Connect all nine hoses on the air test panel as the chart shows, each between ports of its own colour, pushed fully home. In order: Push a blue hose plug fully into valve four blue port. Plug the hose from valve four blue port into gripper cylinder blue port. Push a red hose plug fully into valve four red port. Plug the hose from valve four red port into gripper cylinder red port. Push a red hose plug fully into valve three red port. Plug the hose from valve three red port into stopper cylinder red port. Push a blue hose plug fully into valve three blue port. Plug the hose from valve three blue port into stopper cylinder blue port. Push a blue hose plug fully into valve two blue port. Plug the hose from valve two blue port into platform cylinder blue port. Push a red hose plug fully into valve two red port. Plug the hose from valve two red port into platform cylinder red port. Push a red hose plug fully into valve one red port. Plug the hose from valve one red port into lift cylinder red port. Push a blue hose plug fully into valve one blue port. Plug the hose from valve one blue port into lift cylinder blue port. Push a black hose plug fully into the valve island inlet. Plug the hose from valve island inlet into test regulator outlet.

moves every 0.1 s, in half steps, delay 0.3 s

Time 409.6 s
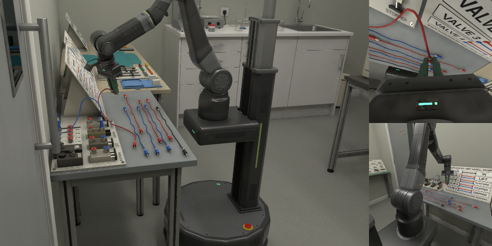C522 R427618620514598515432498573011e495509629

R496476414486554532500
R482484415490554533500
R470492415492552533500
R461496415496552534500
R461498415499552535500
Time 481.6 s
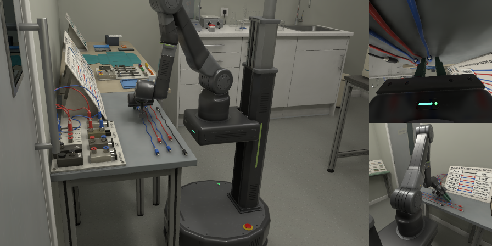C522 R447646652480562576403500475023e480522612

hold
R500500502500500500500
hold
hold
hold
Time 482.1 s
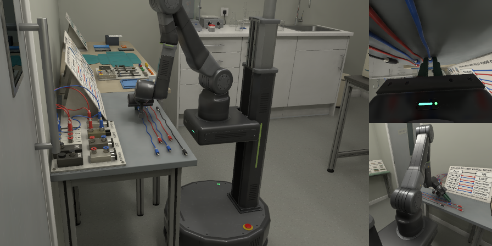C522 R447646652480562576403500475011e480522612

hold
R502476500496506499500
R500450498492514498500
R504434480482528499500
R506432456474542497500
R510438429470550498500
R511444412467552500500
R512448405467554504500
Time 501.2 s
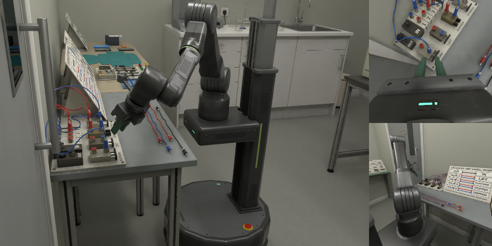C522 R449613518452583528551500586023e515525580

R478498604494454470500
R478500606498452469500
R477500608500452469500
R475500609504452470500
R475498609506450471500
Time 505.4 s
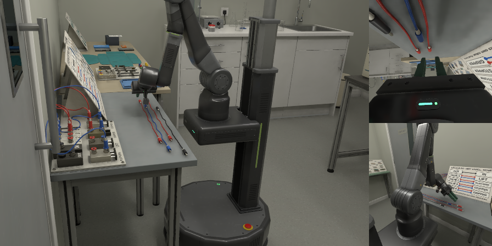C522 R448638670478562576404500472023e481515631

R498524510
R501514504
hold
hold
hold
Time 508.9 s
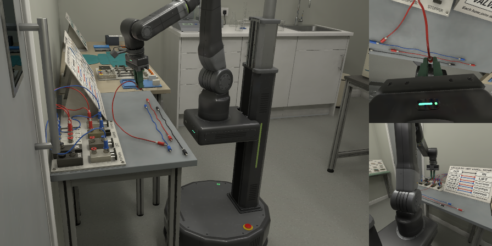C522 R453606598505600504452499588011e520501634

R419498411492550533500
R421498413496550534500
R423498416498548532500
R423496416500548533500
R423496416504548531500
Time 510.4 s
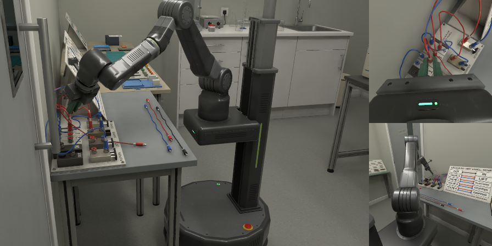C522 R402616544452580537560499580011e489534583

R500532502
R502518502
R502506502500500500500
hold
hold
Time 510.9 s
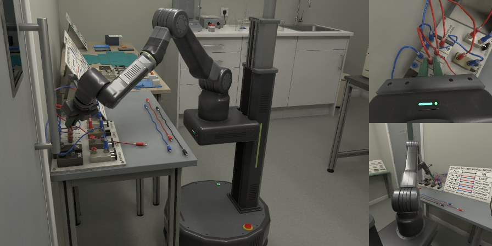C522 R400627544451578539562500578011e486539580

hold
hold
hold
hold
R502500502
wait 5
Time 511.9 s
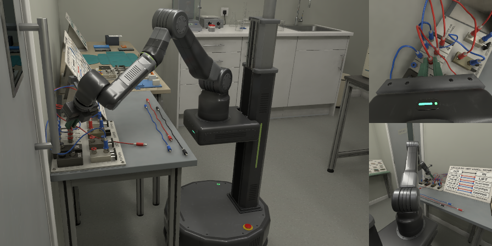C522 R400627545451578539562500578011e486540580

R502496502
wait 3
R502502502
R502506502
R500510502
R500510502
R502512502
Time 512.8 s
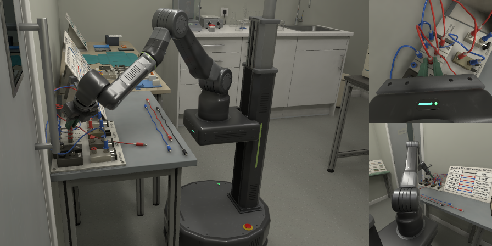C522 R400628545451578539562500578011e486540579

R501512504
R501510504
hold
hold
R501512504
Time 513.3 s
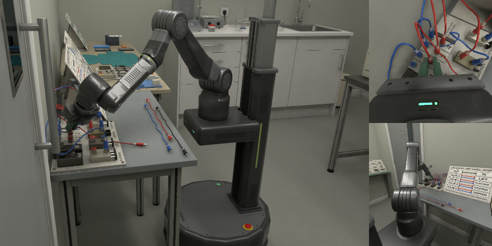C522 R400630544451578539562501578011e485541579

R503522505
R503530505
R501534504
hold
R501524504
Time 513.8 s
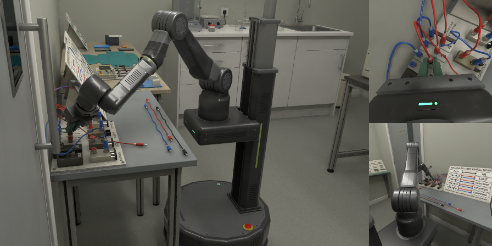C522 R400631544450577539562501578011e485541578

R501512504
R501500504
R501498504
hold
hold
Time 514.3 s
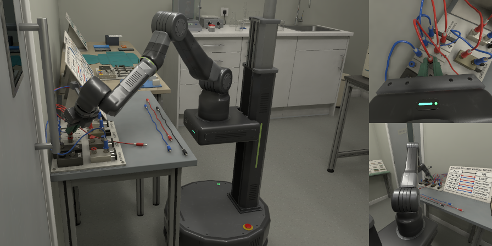C522 R400632544451578539562500578011e485542578

R503498505500500500512
hold
hold
hold
hold
hold
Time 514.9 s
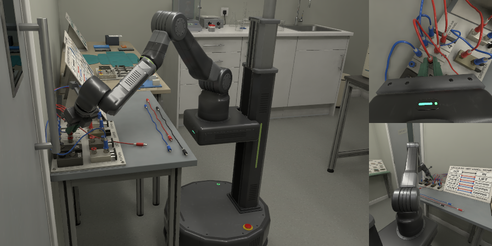C522 R400632545451578539562500578024e485541578

R507488495
R519468487
R533448478
R540434471498500498500
R540424473494496491500
R532414482484490479500
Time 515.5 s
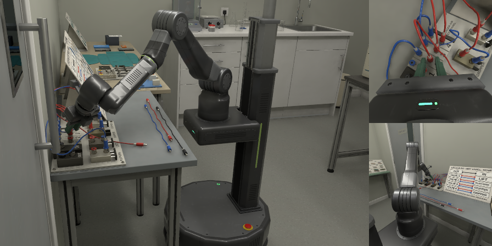C522 R403628543451578539562500578023e488539579

R526410491476486467500
R525414499471482458500
R536440513473480452500
R556476529473478450500
R572504540473480448500
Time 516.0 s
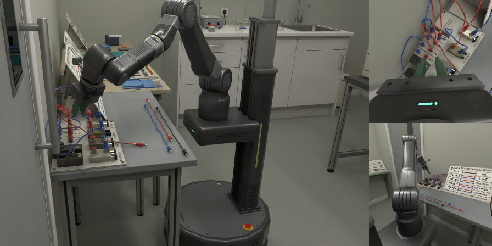C522 R411607537464590524556500583023e494527588

R580518548475480448500
R582528548478480447500
R581534546480480445500
R570546540484480444500
R559560532486478444500
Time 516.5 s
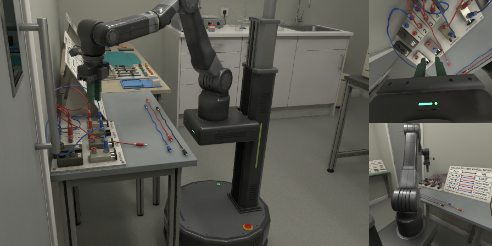C522 R428604545505600498538500592023e494518602

R548574524486478444500
R541582518488480445500
R532578514493484450500
R524562511495486460500
R517538507497490475500
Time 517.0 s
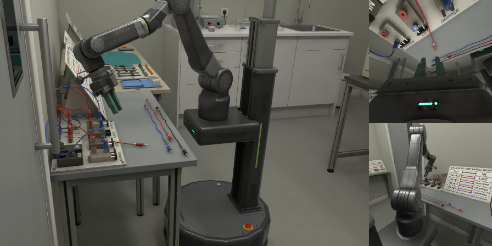C522 R444619553553584489519500598023e481527600

R511516504498496487500
R506504503
hold
hold
hold
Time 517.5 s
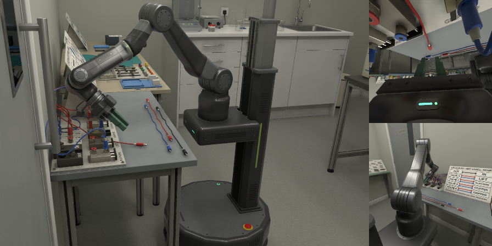C522 R449631554574567492510500599023e472537596

R518514499500498500500
R537530499500494500500
R549540497500494500500
R549544497500494500500
R541540498
R529536499500496502500
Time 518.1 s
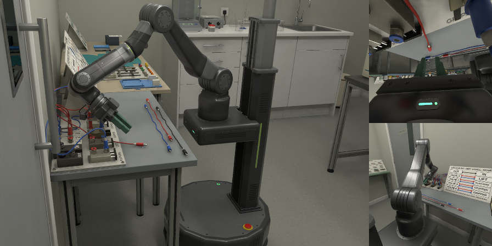C522 R454635554574567494508500600023e474537593

R518528501
R512522500500500500500
R506512501
hold
hold
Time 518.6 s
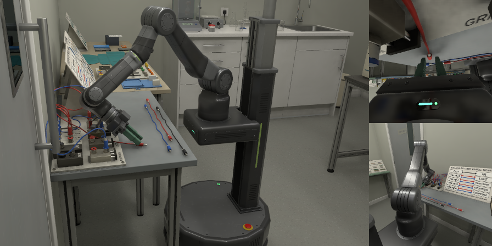C522 R462645553574567497505499600023e475539590

R502498502500500500476
hold
hold
hold
hold
hold
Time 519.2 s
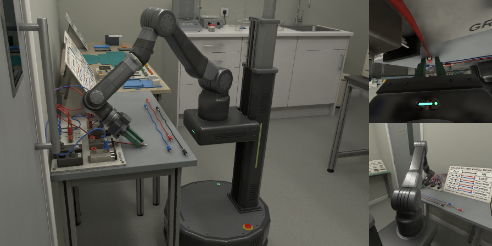C522 R462646553574567497505499600012e475540589

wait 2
R502476502498504508500
R500452500501508516500
R496434491504516533500
R490432478507522546500
R487430463508526554500
R481434451511528557500
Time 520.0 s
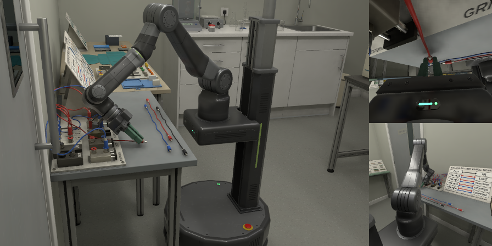C522 R462640553568573494510499600012e482530594

R478438447516528556500
R476440446518528556500
R467450447520528555500
R458458445522528553500
R447472445527530552500
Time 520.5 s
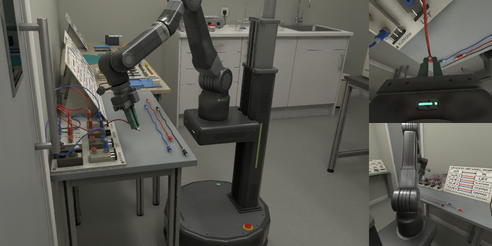C522 R457623541523597493534498594011e503516599

R441480446529530550500
R437486445533528549500
R435488447536528548500
R436500453536526546500
R439512466533524539500
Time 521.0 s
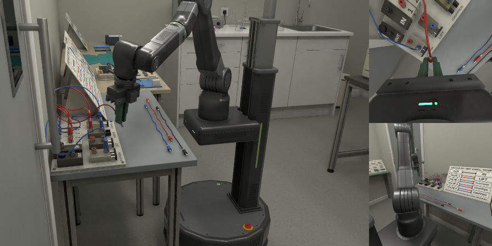C522 R444614526478596517558499581011e506525583

R452534493526518525500
R468552516515510515500
R479556526509504508500
R486552522506502503500
R491542513
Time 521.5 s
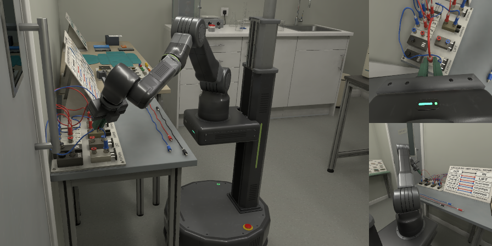C522 R429618517457576548574500567011e500548564

R497530506500502500500
R501516504
hold
R502500502
hold
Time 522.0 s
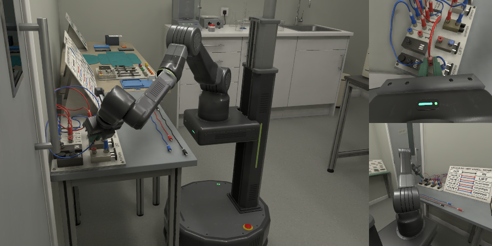C522 R426629521456574551575500566011e498552563

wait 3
R500502500
R500506500
R502510500
R502510502
R502512502
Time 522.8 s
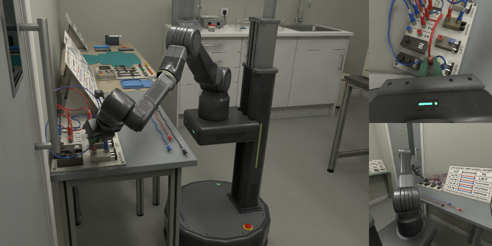C522 R426630520456574551575500566011e498553562

R502512502
R502510502500500500500
hold
hold
hold
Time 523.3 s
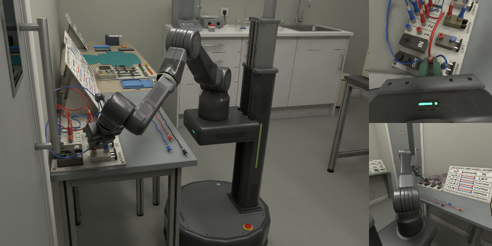C522 R426633520455573551575500566011e498554562

R502514502
R501522504
R501530504
R501534504
R501528504
R502524502
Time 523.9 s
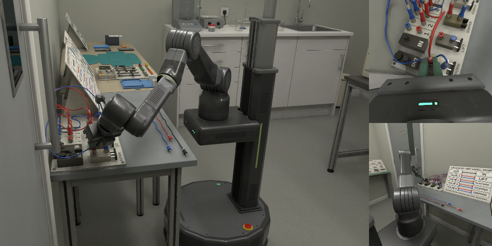C522 R426633520454573551575501566011e498555561

R502512502
R501500504
R501498504
hold
hold
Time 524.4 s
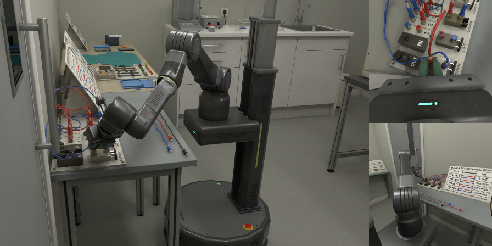C522 R426635520454572552575500566011e498555561

R504498503500500500512
hold
hold
hold
R507486495
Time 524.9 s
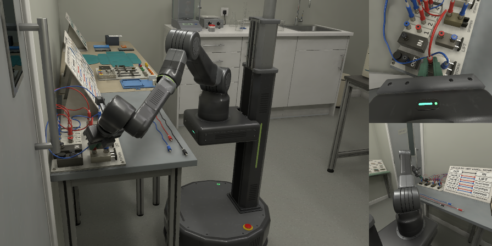C522 R426635520455573551575500566015e498555561

R518468481
R533446468
R542434461498498498500
R546424470495488495500
R551416491488472488500
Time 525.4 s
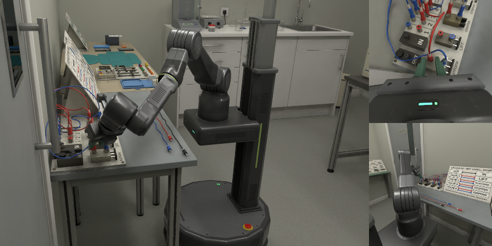C522 R430629516455573551575500566023e500554560

R542422526483460481500
R526444564483452474500
R507472589483450472500
R497490601485452473500
R492498606489454471500
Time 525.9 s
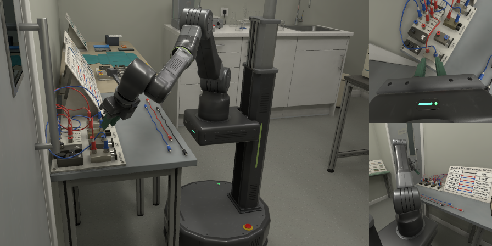C522 R441610518454584530554499584023e509530576

R492498606493454472500
R491498608495452471500
R491500610498452469500
R491500610500452469500
R491498610502452470500
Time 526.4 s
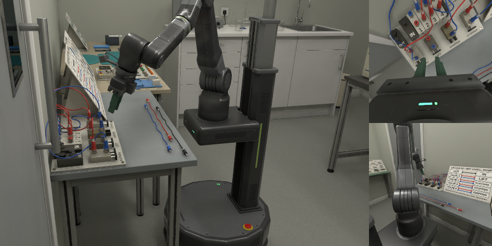C522 R439609546471595504512499599023e510511605

R492498615506452471500
R490498616510450469500
R492500617512450470500
R492500617515450472500
R500504618519448473500
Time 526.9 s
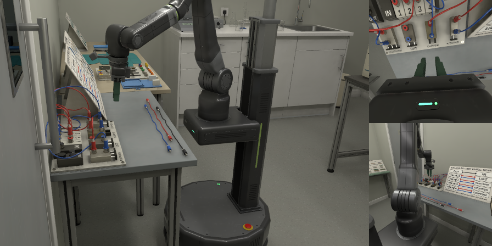C522 R437609575498600499468500595023e507507620

R510512618521446474500
R522522616523446474500
R533530614527446477500
R537534613530448481500
R540534612531448486500
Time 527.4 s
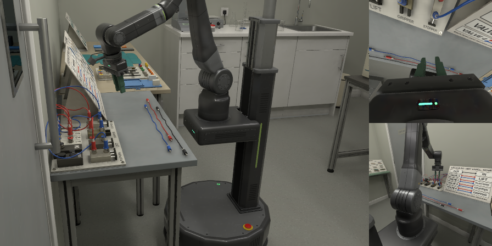C522 R437611603517597515432500573023e502507624

R538532611531448488500
R536532609532448490500
R536532609534448492500
R534532606533448496500
R533532604533448498500
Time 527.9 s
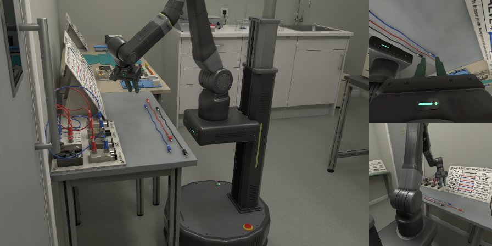C522 R448621635515585551404500529023e501507626

R531530604532448502500
R527526591528454503500
R524522568522464504500
R516514542513476505500
R508506520506488503500
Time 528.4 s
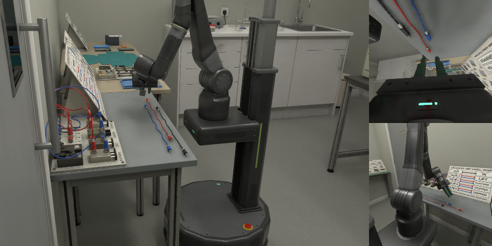C522 R457630663489567574401500485023e499507628

R501502504502496500500
R500500500
hold
hold
hold
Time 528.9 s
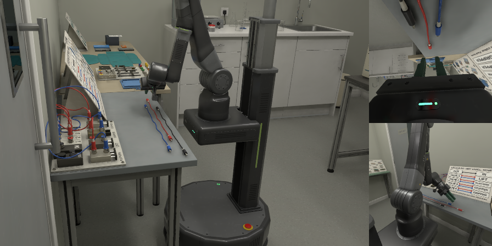C522 R459632668479562576403500474023e495508629

hold
R500500500
R500502498
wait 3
R496514520
R491528537500498500500
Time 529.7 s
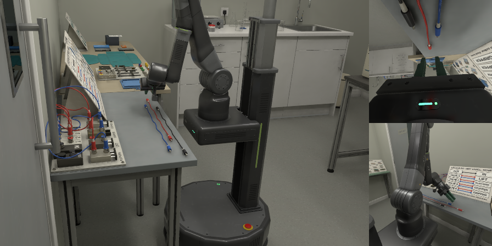C522 R459632668479562576403500474023e495509629

R489538547
R489540547
R493540537
R495534526
R497528516
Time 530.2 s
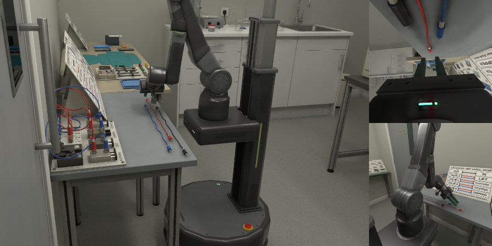C522 R457638676479562576404500473023e486512632

R498524510
hold
R502504502
hold
hold
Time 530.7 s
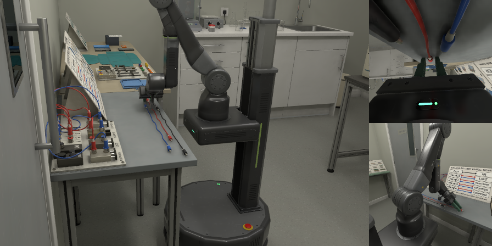C522 R456646681479562576404500473024e472520639

R502500502500500500477
hold
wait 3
R500500500
hold
hold
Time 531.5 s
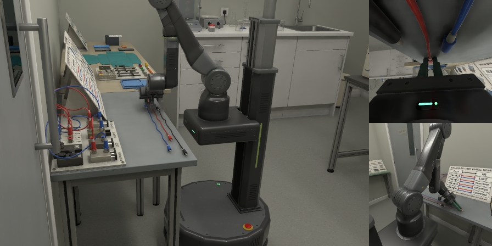C522 R456646681479562576404500473011e472520639

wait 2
R500476500496504499500
R500450498494510499500
R506438481488520500500
R510442459482530499500
R513450433478536498500
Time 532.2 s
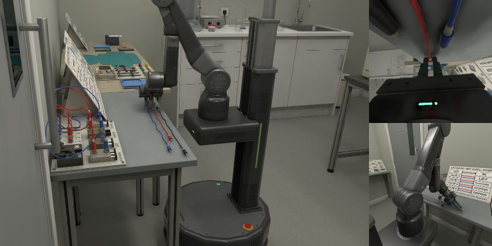C522 R456641681482564575403500476011e480515639

R517458412476538497500
R521462402474540497500
R521462400474542499500
R519462400475542503500
R519460402475542505500
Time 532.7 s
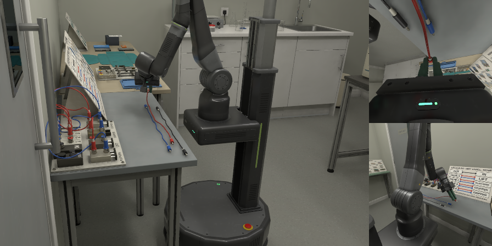C522 R458629666501576565400498504011e500506634

R519460404475542505500
R517460403476540508500
R517462401478540510500
R517460401477542512500
R517462403477542514500
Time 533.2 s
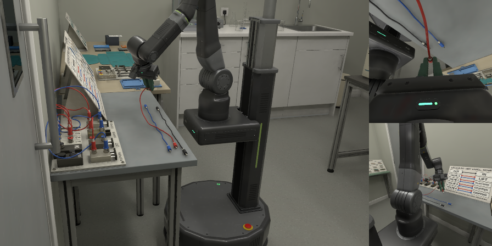C522 R463618637518590540410499543011e516501635

R514462405479542514500
R502466407481540517500
R487472408482540517500
R470480411484542519500
R453488416486542520500
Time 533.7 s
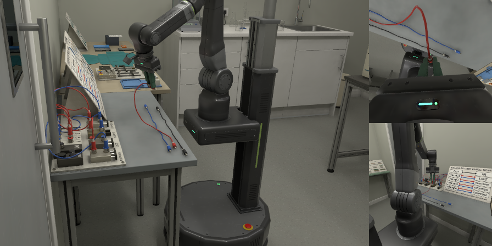C522 R466608611515598515432499573011e525500639

R441494417486542522500
R434498418487540524500
R432498420489540524500
R432498420493540525500
R432498420495542526500
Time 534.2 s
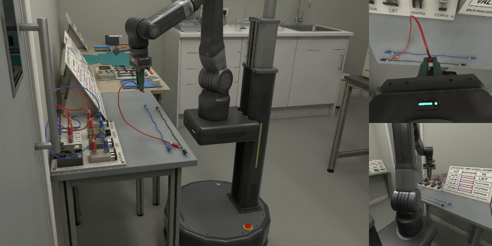C522 R454605589499600500463500593011e522501633

R432498420495542527500
R430498421497540528500
R430498421499540526500
R432498422501540527500
R432496422503540527500
